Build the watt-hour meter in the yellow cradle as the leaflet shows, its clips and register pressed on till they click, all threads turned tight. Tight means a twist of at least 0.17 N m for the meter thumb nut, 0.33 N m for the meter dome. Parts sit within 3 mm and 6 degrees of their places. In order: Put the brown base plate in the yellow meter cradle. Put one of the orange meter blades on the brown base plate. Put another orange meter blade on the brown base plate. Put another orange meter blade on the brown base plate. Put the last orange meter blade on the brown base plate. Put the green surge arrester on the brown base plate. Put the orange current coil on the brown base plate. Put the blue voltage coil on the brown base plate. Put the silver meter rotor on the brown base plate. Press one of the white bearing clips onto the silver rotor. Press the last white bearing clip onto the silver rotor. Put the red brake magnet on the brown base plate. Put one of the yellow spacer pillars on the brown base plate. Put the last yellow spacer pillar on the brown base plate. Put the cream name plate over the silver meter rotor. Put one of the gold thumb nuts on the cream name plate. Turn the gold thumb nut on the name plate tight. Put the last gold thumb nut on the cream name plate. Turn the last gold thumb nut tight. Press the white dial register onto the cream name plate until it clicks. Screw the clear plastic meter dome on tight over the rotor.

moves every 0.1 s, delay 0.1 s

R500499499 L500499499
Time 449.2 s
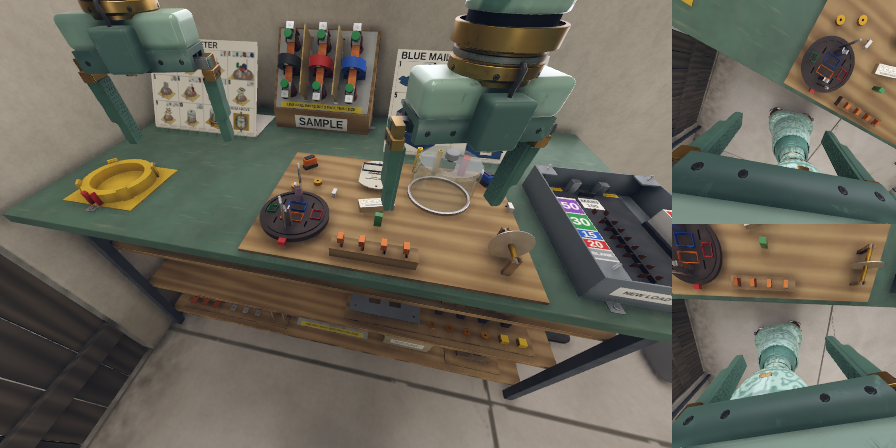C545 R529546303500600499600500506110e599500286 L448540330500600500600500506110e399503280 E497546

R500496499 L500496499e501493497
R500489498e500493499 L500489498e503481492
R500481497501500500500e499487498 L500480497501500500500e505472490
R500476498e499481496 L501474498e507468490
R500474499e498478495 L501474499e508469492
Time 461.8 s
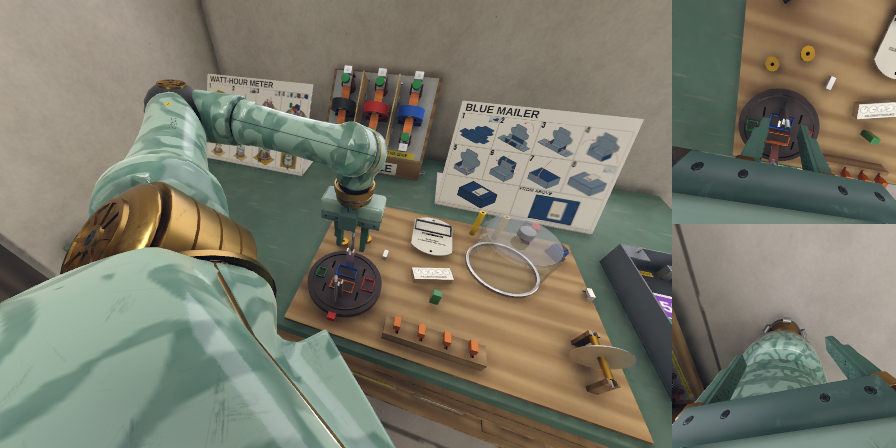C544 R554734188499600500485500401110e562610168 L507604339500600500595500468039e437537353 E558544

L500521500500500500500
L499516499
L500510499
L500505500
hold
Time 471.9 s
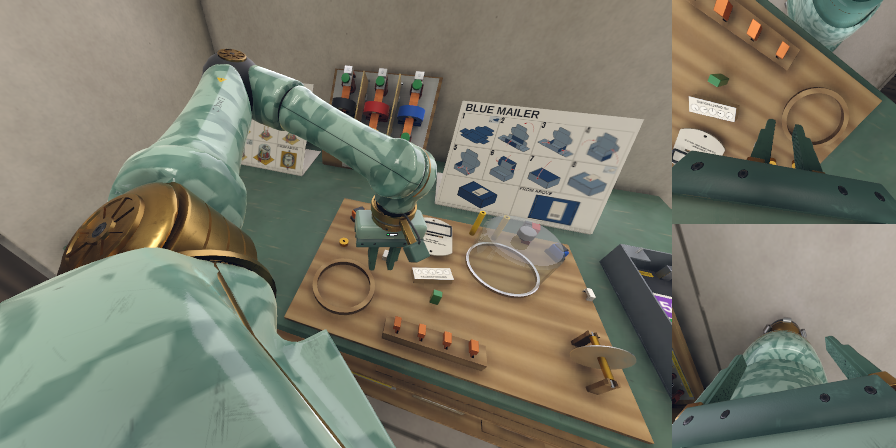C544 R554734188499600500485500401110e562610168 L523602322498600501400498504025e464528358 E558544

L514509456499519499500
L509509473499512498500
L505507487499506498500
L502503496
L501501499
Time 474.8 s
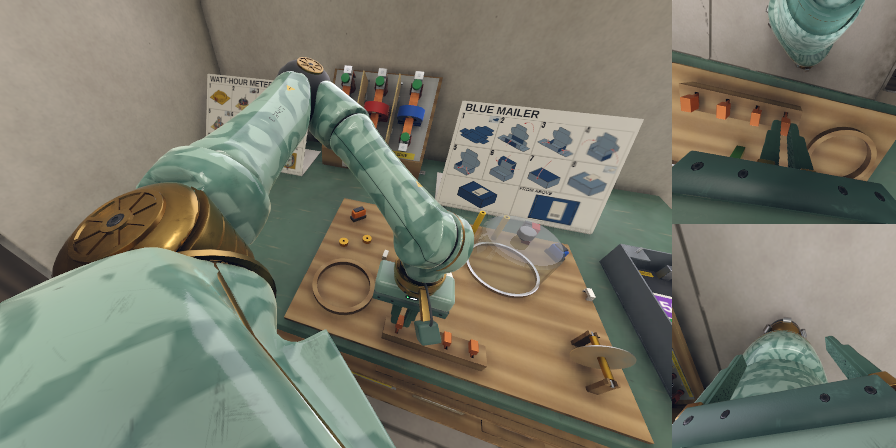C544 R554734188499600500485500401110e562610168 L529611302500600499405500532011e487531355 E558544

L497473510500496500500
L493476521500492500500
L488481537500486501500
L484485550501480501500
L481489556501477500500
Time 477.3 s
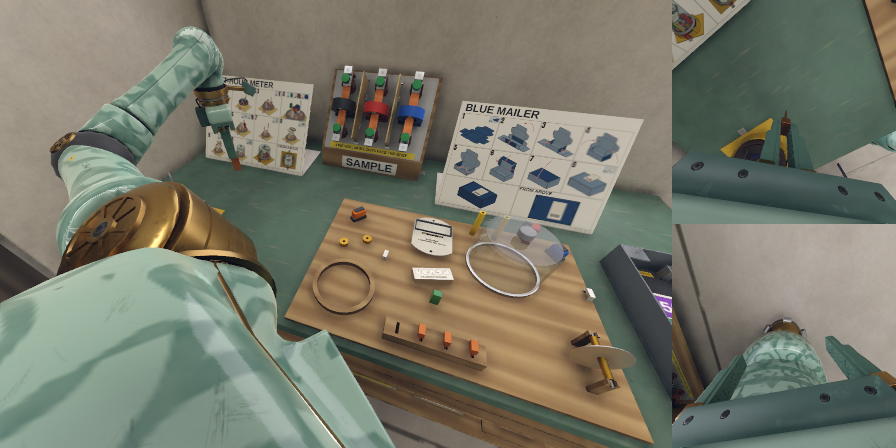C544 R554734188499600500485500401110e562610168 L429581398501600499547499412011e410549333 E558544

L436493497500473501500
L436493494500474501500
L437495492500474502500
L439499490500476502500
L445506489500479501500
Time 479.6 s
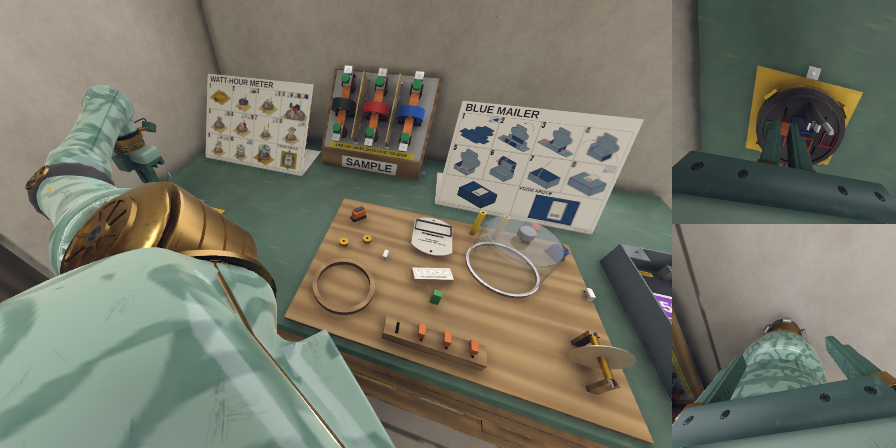C544 R554734188499600500485500401110e562610168 L376604391498600501595503468011e404556324 E558544

L500506500
L500505500
L500503500
hold
hold
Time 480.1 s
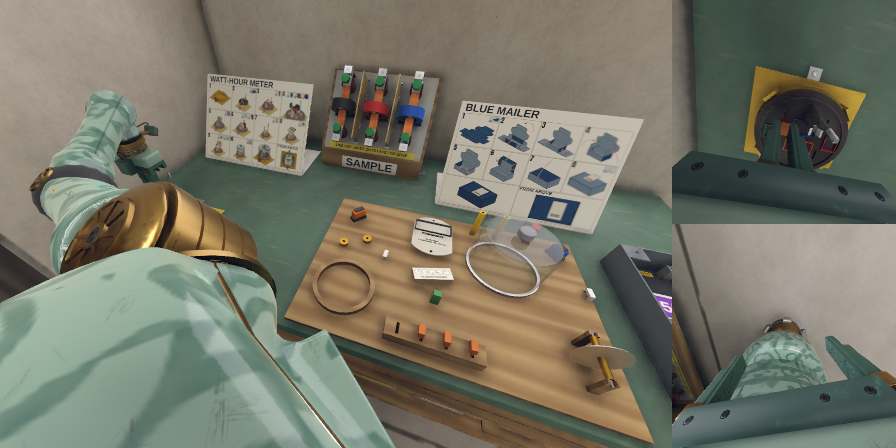C544 R554734188499600500485500401110e562610168 L376606391498600501595503468011e405557324 E558544

hold
L500504499
L500509499
L500512500
L500514500
L500511500
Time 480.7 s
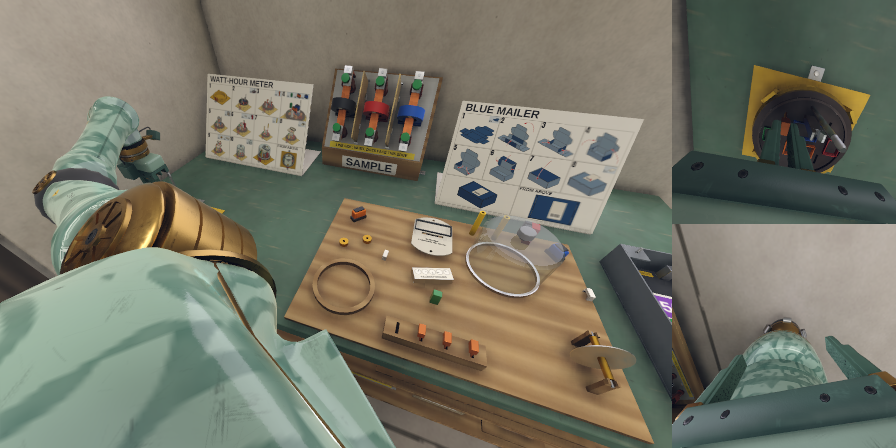C544 R554734188499600500485500401110e562610168 L376610391498600501595502468011e405558324 E558544

L500506500
hold
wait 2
L500500500500500500510
L500500500500500500509
hold
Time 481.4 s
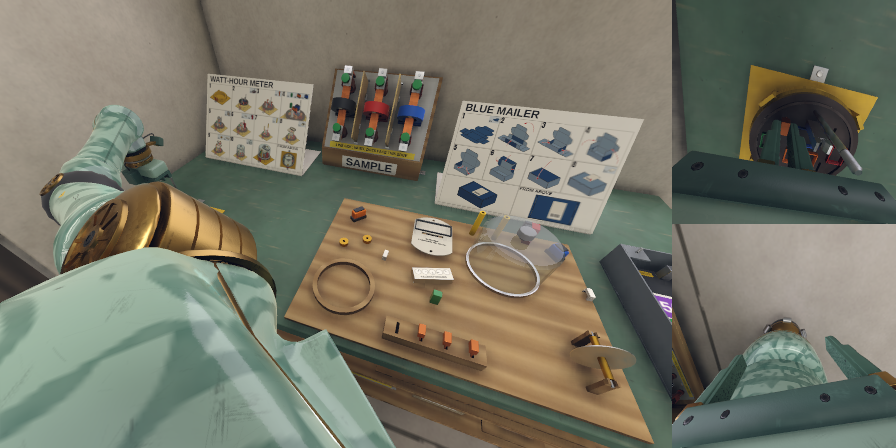C544 R554734188499600500485500401110e562610168 L376614391498600501595502468011e406559325 E558544

hold
hold
hold
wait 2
L500493499
L500484499
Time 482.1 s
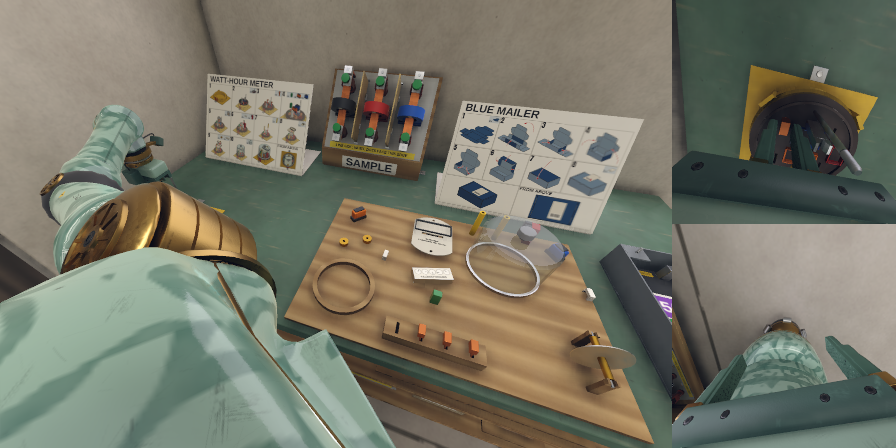C544 R554734188499600500485500401110e562610168 L376613391498600501595502468020e406559325 E558544

L501472500
L503462500500501500500e497488500
L511458501500505500500e497489500
L522459503500509500500
L538470505499515500500
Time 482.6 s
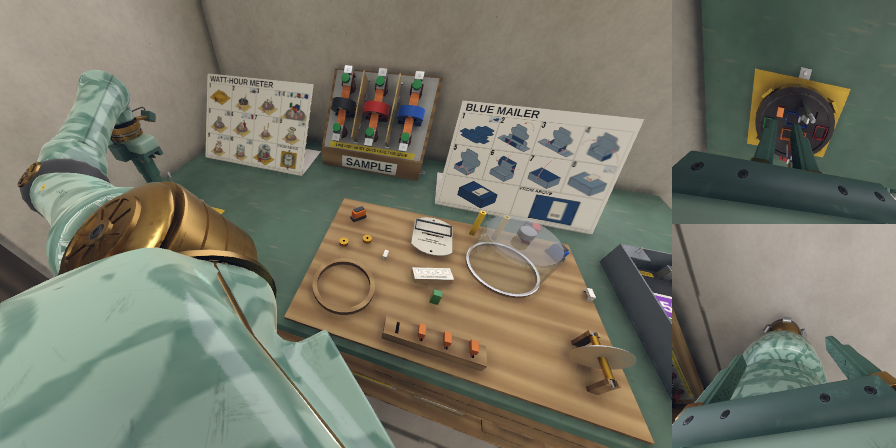C544 R554734188499600500485500401110e562610168 L379595392498600501593503463020e404554324 E558544

L552482505499520500500
L561494504499524500500
L566501503499527500500e503504503
L567504500499528499500e505505506
L567505498499528499503e507504509
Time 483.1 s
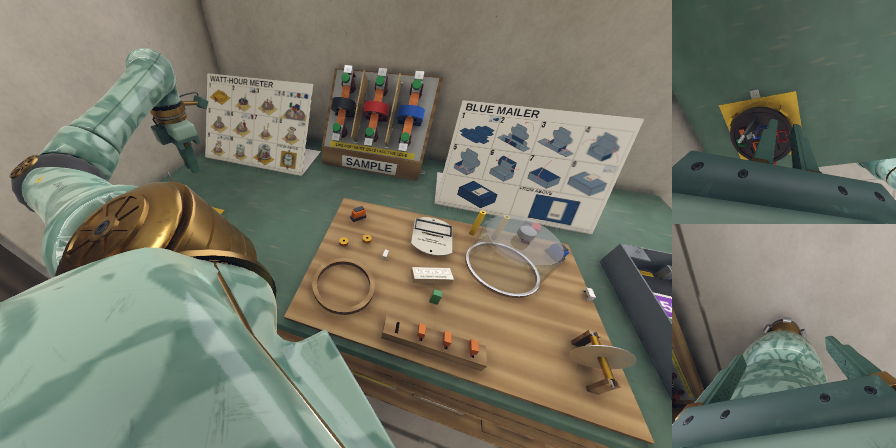C544 R554734188499600500485500401110e563610168 L410589394497600501569503428020e403552324 E558544

L567505494499529499500e508502511
L567505492499530499500e509500512
L567505488499530499500e511500514
L566505484499531499500e513499516
L565506481499532499500e514496517
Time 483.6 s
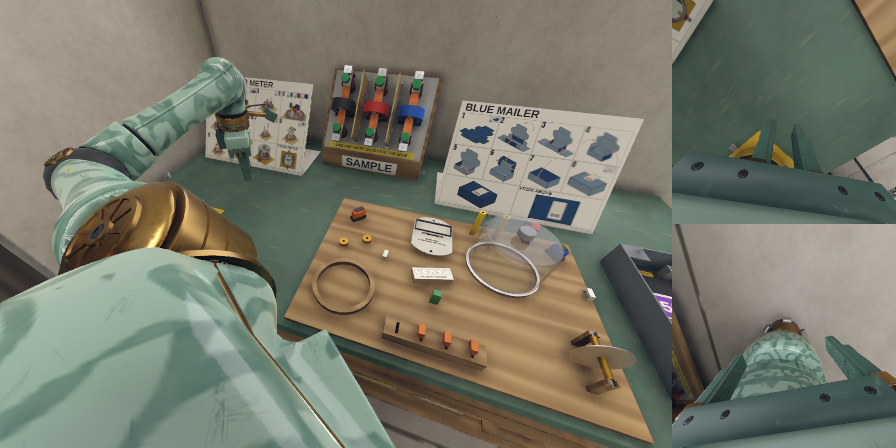C544 R554734188499600500485500401110e562610168 L446592390497600501521502402023e408553329 E558544

L564506477499532499500e516496518
L563505473499532499500e518494519
L560505470499532499503e519492519
L558506466499532499500e522490520
L556506462499532499500e525486521
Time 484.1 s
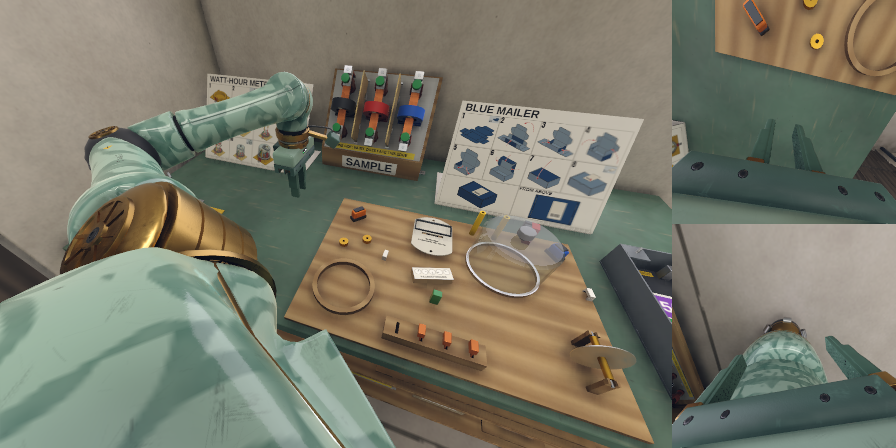C544 R554734188499600500485500401110e562610168 L480595376498600501461500408026e417550339 E558544

L554505459499532499500e528482522
L551505456499532499500
L548505453499531499500
L545505451499530499500
L543506447498530499500e549476519
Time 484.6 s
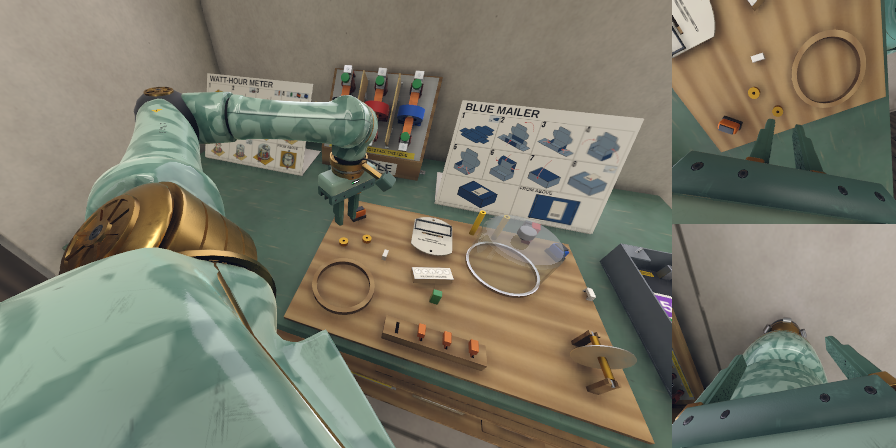C544 R554734188499600500485500401110e563610168 L507598352498600501416499445026e434539351 E558544

L540505446499530499500e554476513
L538504444499529499500e559479511
L536505442499528499500e564483506
L533505442499527499500e566488498
L530505441499526499500e565492494
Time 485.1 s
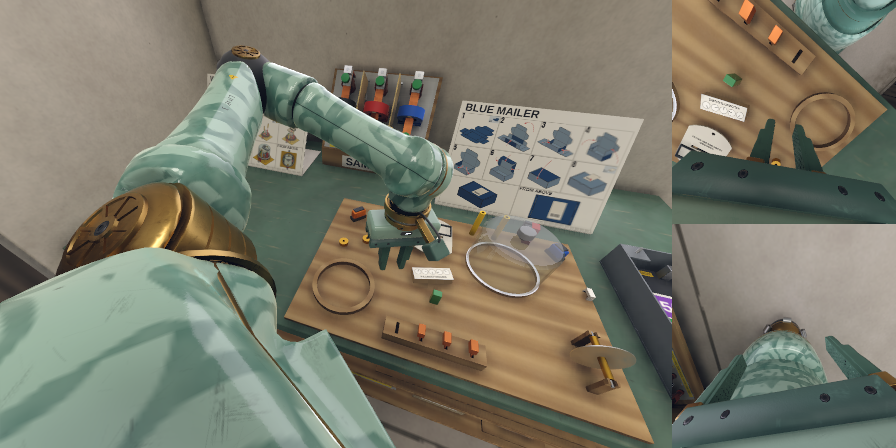C544 R554734188499600500485500401110e562610168 L528602322498600501400499497026e466528358 E558544

L526507446499524499500e560497490
L520509455499519499500e551503487
L512510472499512499500e531505491
L506508486499506499500
L502504495499502499500
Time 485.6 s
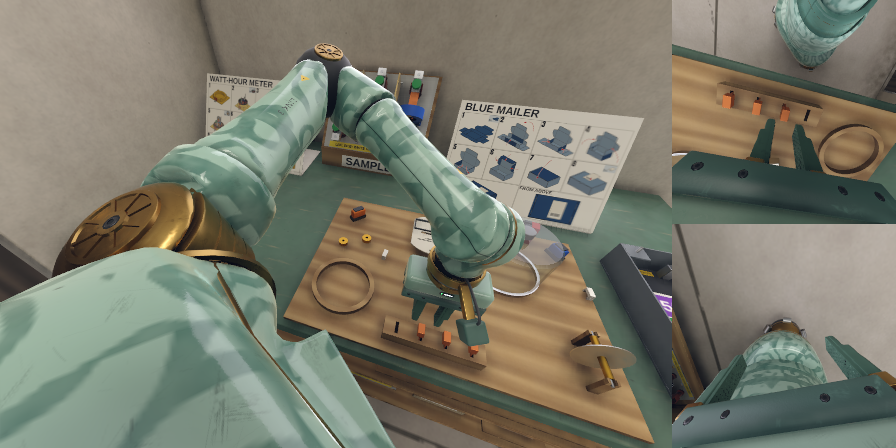C544 R553734188499600500485500401110e562610168 L539606299499600500405499531026e495527352 E558544

L500502498
hold
hold
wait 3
L500499501
hold
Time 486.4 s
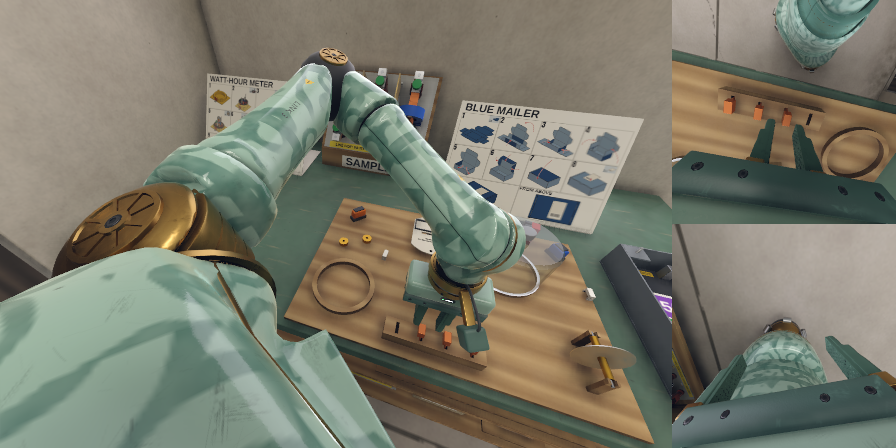C544 R554734188499600500485500401110e562610168 L539607298500600499405500532026e497528352 E558544

hold
hold
L500503500
L500507500
L500511500
L500514500
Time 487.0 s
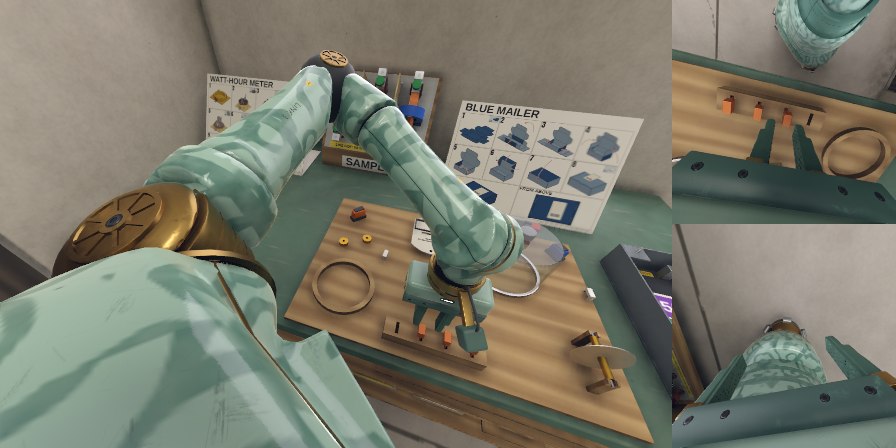C544 R554734188499600500485500401110e562610168 L539608299500600500405500532026e497529352 E558544

L500512500
L499508500
hold
L500501500
L500500500500500500474
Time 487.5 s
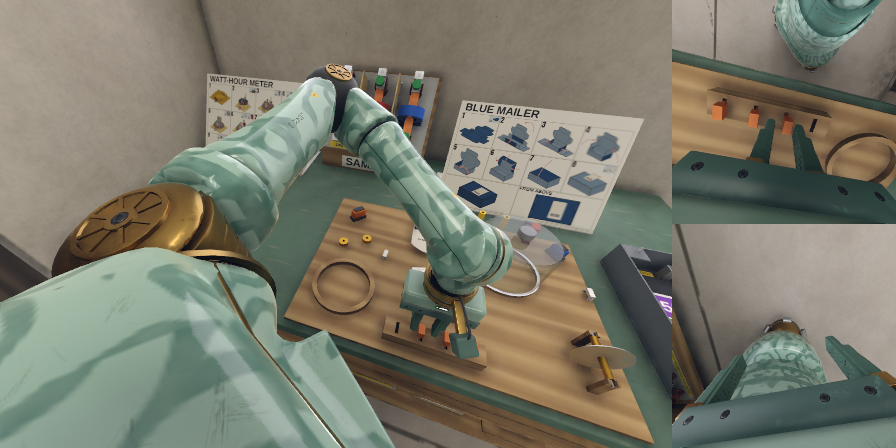C544 R554734188499600500485500401110e562610168 L539614299500600500405500532026e498532352 E558544

hold
hold
hold
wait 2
L499495500
L499489500
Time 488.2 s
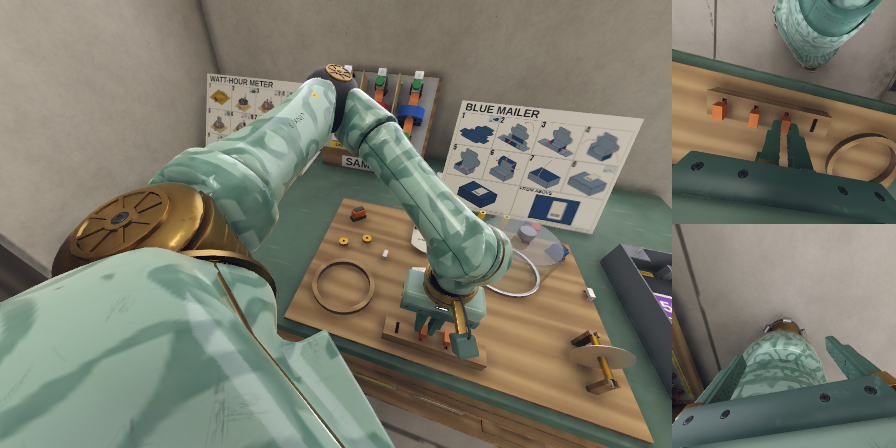C544 R554734188499600500485500401110e562610168 L539614299500600499405500532011e498532352 E558544

L500480499
L499473501500499500500
L495473511500495500500
L489476522500490501500
L482481536500482501500
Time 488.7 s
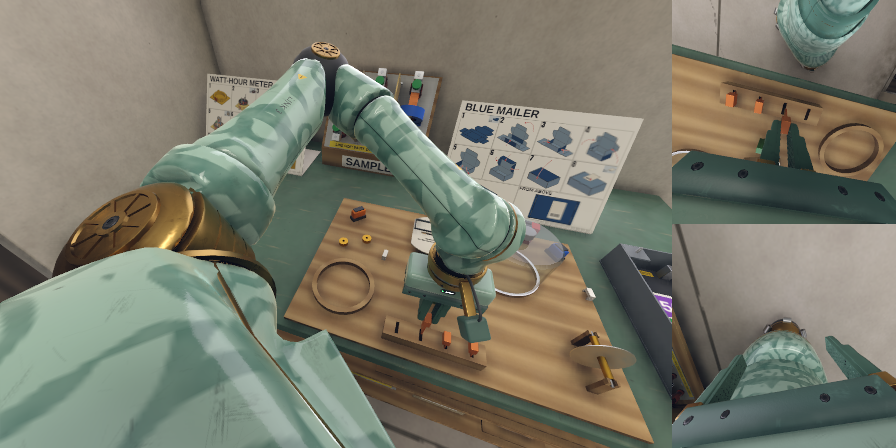C544 R553734189499600500485500401110e562610168 L538603301500600500404500529011e493525353 E558544

L476486548500476500500
L471492554500473500500
L467496555501471501500
L465498554501470501500
L463500553501469501500
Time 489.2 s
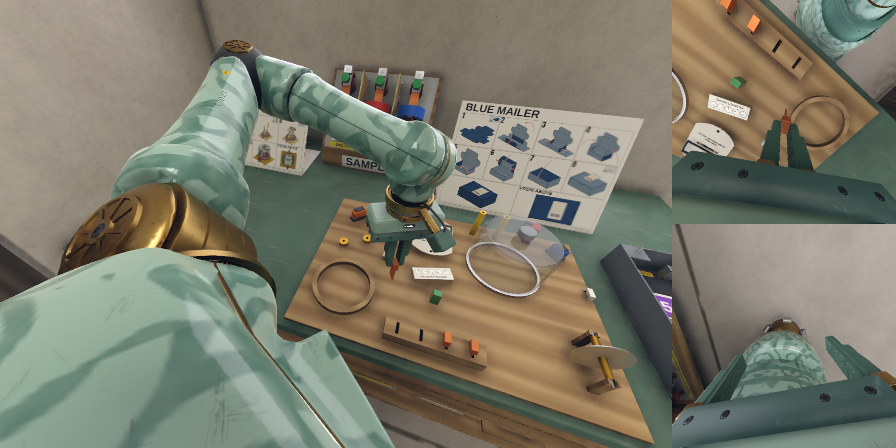C544 R554734188499600500485500401110e563610168 L525596326500600499401500484011e461527357 E558544

L460501550501468501500
L457500549501467501500
L454500547501467501500
L452500544501467501500
L450500541501466502500
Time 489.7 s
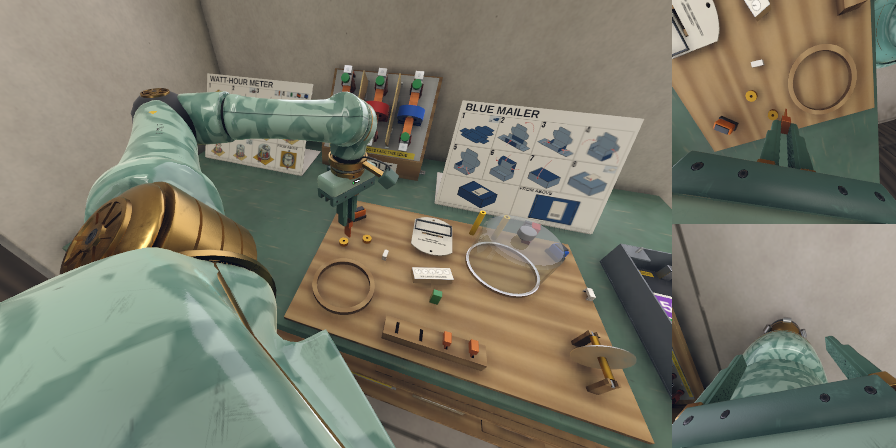C544 R554734188499600500485500401110e562610168 L503596354501600499428500430011e430541349 E558544

L447500538501466502500
L445501535501466501500e472517475
L442501532501466501500e475515475
L441500528500466501500e478511476
L440500524500466501500e481510477
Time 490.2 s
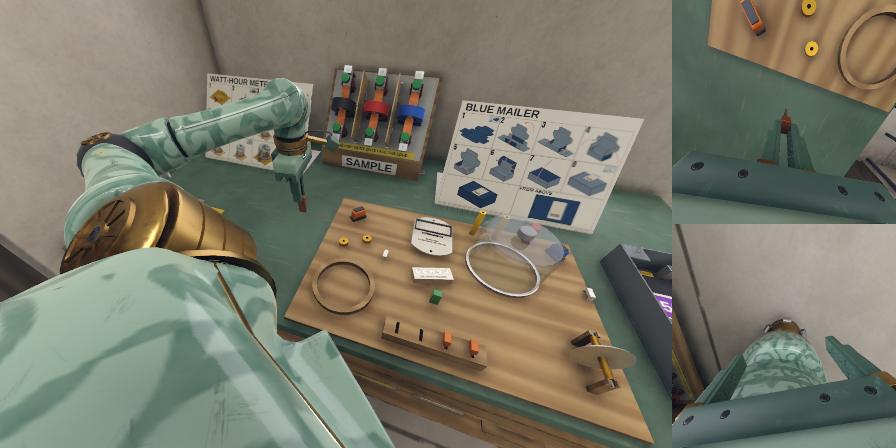C544 R554734188499600500485500401110e562610168 L474596374500600500484500401011e413552336 E558544

L438500520501466501500e482507477
L437499517501467501500e484504478
L436499514500468501500e486502480
L436500511500468501500e488500482
L435500507501468502500e489501482
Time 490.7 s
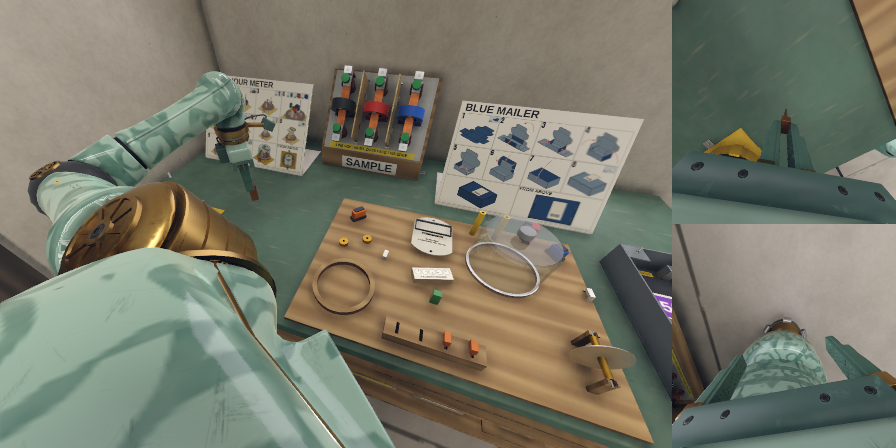C544 R554734188499600500485500401110e563610168 L440596384501600499546499411011e404555324 E558544

L435500504501470502500e491501484
L434502501500470501500e493502486
L437504499500472501500e495502490
L446508498500476501500
L458512498501481501500
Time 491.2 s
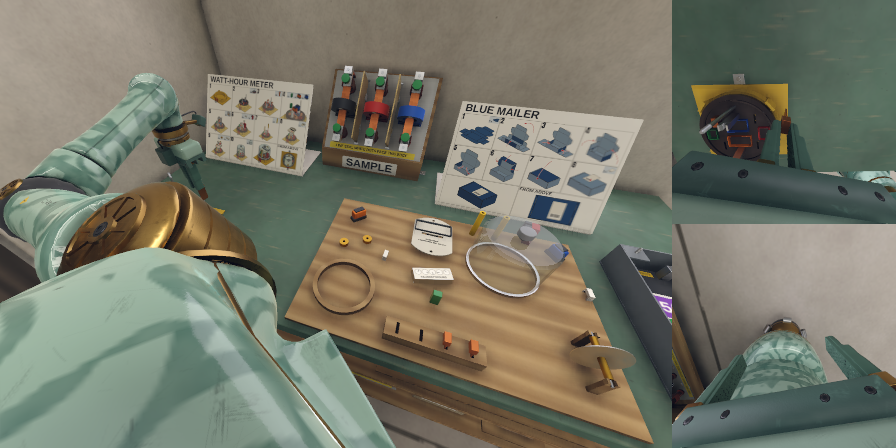C544 R554735189499600500485500401110e562611168 L409597386501600500584499446011e399557316 E558544

L474512498501489501500
L488509499500495501500
L496505500
hold
hold
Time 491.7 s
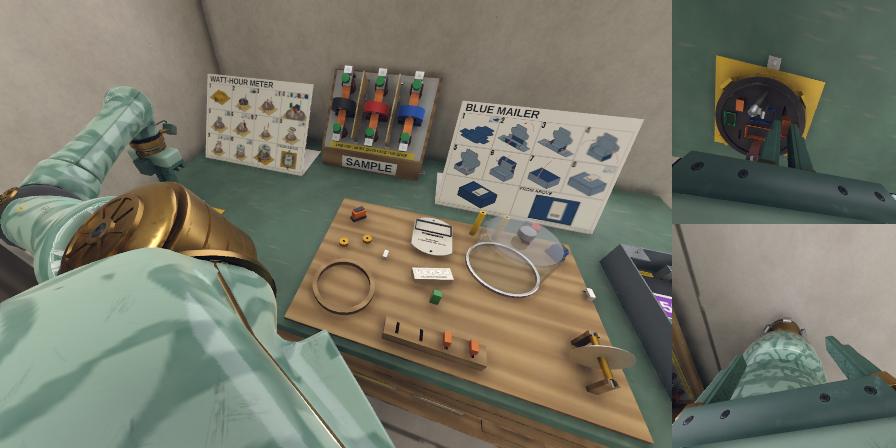C544 R554734188499600500485500401110e562610168 L393603385500600500595500468011e399558314 E558544

hold
hold
L500499500
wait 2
L500501500
L500503500
L500506500
L500508500500499501500
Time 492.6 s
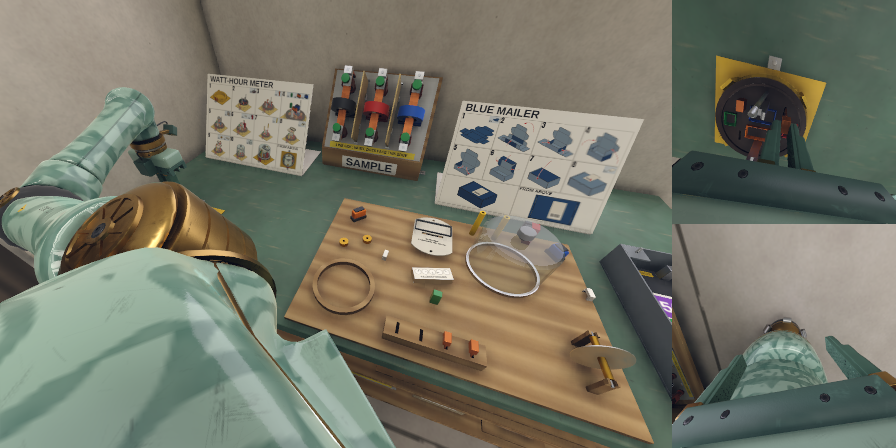C544 R554734188499600500485500401110e562610168 L393604385500600500595500468011e399559314 E558544

L499506500e502506500
L499504500
hold
hold
hold
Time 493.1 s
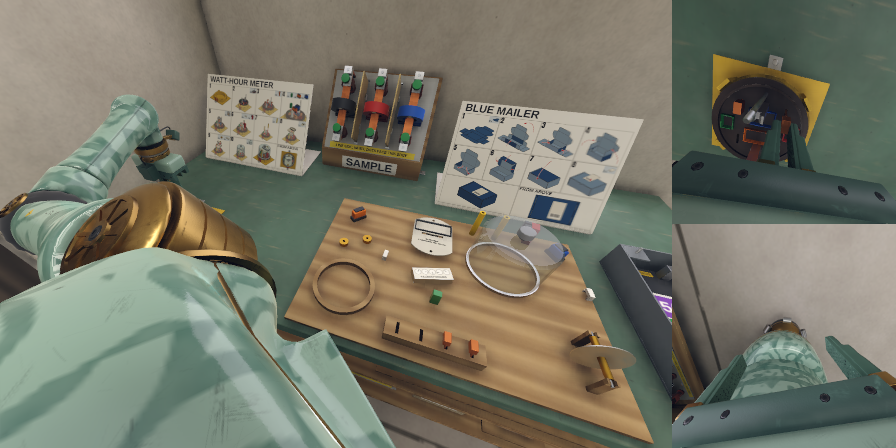C544 R554734188499600500485500401110e562610168 L392607386499600500595501468011e400561314 E558544

L500504499
L500508500
L500512500
L500515500
L500511500
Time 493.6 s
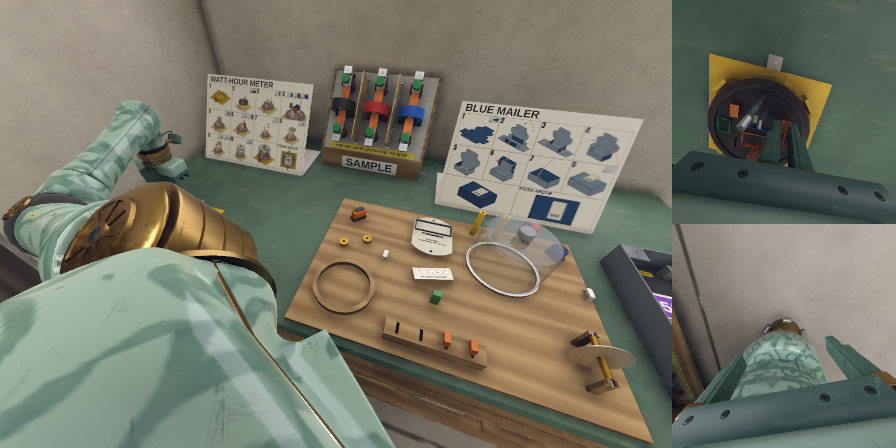C544 R554734188499600500485500401110e562610168 L392610386499600500595501468011e400562314 E558544

L500506500
hold
hold
hold
L500500500500500500510
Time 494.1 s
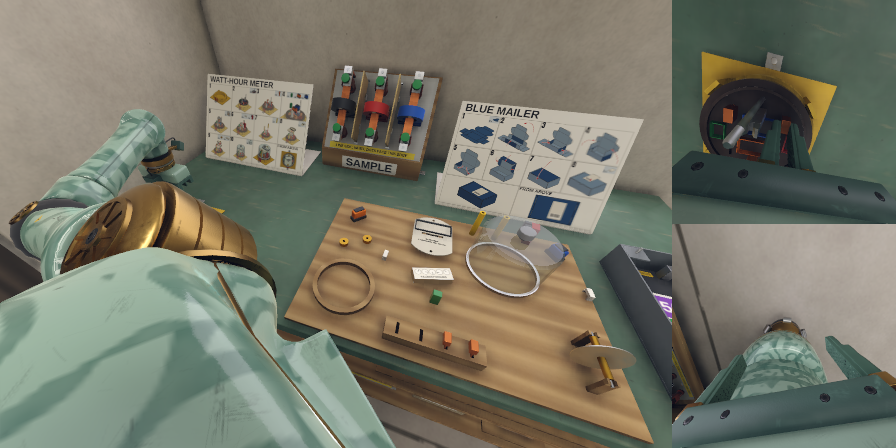C544 R554734188499600500485500401110e562610168 L392614386499600500595501468011e401564314 E558544

L500500500500500500509
hold
L500499500
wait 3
L500493500
L500485500e499496500
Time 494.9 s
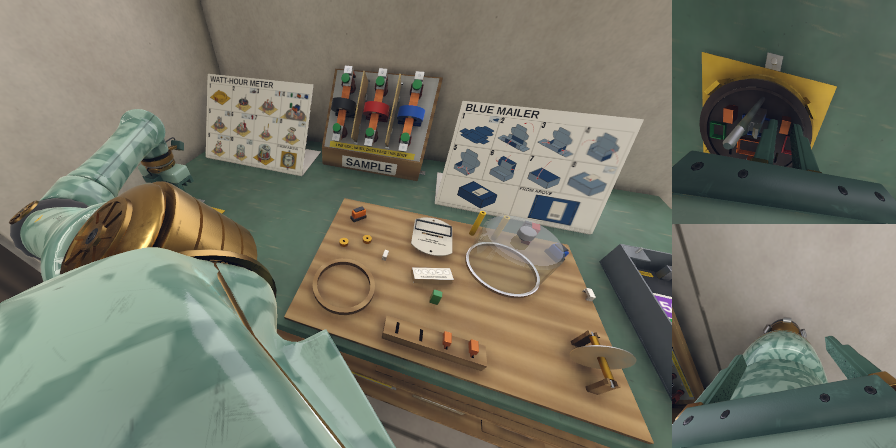C544 R554734188499600500485500401110e562610168 L392614386499600500595501468020e401564314 E558544

L502476499500501500500e497491499
L506469499500503500500e496487500
L518472499500508500500e496486501
L533481498500515500500e497490500
L548491495500522500500e499497500
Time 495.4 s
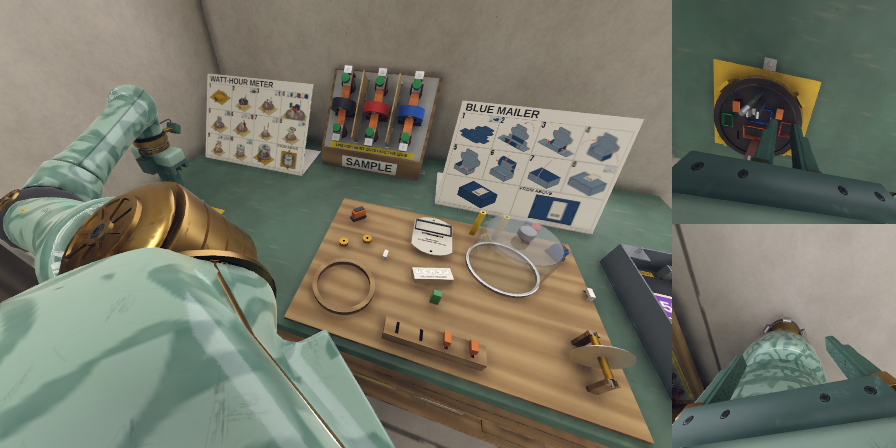C544 R554734188499600500485500401110e563610168 L396601385499600501593501463020e399558314 E558544

L558498493499526500500e501500502
L563501491499529500500e503500506
L563502489499530499500e505502509
L562502487499530499500e507502512
L562502485499530499503e508501514
